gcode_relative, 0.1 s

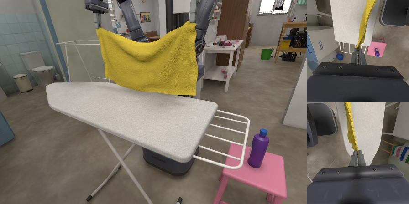R 424 -191 1223, 21 0 -98, 98 0 21, 3. L 425 329 1224, 21 0 -98, -98 0 -21, 2. Camera 1046 554 1228, -73 -51 -46, -54 84 -7

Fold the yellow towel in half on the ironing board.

T1 G91 G1 X2.7 Y-4.3 Z-7.8 A0.1 B0.5 C0.1 S0.2
T2 G91 G1 X2.9 Y4.1 Z-5.9 A0.1 B0.2 C0.0 S0.1
